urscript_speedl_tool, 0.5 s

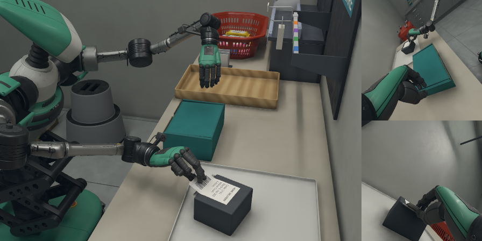R 48 648 823, 69 54 -48, 45 -84 -30, 0, tips 15 38 124, 24 52 126, 6 52 125, -10 41 59, -22 40 54. L 84 590 1301, 0 100 0, 7 0 100, 6, tips 15 -36 125, 21 -57 126, 4 -58 125, -12 -58 122, -27 -60 109. Base. Camera 1521, 0 50 87, 100 0 0

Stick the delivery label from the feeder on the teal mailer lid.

speedl(in_tool([-0.001, 0.102, -0.039, 0.00, 0.00, 0.00]), a=5) # right
rq_move(255) # right
set_thumb([0.000, 0.000, 0.000]) # right
set_index([0.000, 0.000, 0.000]) # right
set_middle([0.000, 0.000, 0.000]) # right
set_ring([0.000, 0.000, 0.000]) # right
set_little([0.000, 0.000, 0.000]) # right
speedl(in_tool([0.000, 0.000, 0.000, 0.00, 0.00, 0.00]), a=5) # left
rq_move(239) # left
set_thumb([0.000, 0.000, 0.000]) # left
set_index([0.000, 0.000, 0.000]) # left
set_middle([0.000, 0.000, 0.000]) # left
set_ring([0.000, 0.000, 0.000]) # left
set_little([0.000, 0.000, 0.000]) # left
set_base([0.000, 0.000, 0.000])
